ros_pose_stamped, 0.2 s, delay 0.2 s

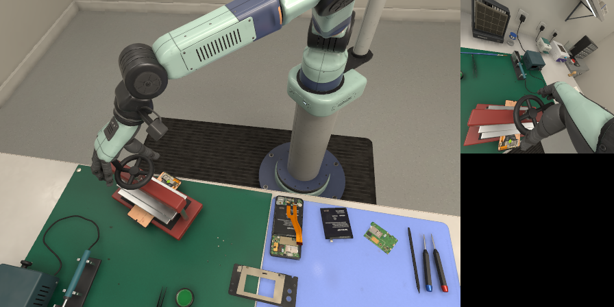R 712 98 197, -2 0 -100, 100 -5 -2, 96, tips 14 -11 123, 21 104 125, 4 105 125, -13 105 122, -28 103 103. Camera 671 524 742, -24 -50 -83, -83 55 -9
pose: {position: {x: 0.7125, y: 0.0976, z: 0.1967}, orientation: {x: -0.726, y: -0.688, z: 0.008, w: 0.006}}
gripper: {position: 0.0960}
thumb: {thumb_x: 0.0145, thumb_y: -0.0106, thumb_z: 0.1234}
index: {index_x: 0.0209, index_y: 0.1040, index_z: 0.1248}
middle: {middle_x: 0.0037, middle_y: 0.1047, middle_z: 0.1254}
ring: {ring_x: -0.0125, ring_y: 0.1053, ring_z: 0.1219}
little: {little_x: -0.0281, little_y: 0.1031, little_z: 0.1030}

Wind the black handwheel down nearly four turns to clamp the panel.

pose: {position: {x: 0.7116, y: 0.0988, z: 0.1993}, orientation: {x: -0.282, y: -0.959, z: 0.001, w: -0.002}}
thumb: {thumb_x: 0.0155, thumb_y: -0.0117, thumb_z: 0.1233}
index: {index_x: 0.0210, index_y: 0.1045, index_z: 0.1249}
middle: {middle_x: 0.0040, middle_y: 0.1050, middle_z: 0.1254}
ring: {ring_x: -0.0125, ring_y: 0.1060, ring_z: 0.1219}
little: {little_x: -0.0281, little_y: 0.1041, little_z: 0.1030}
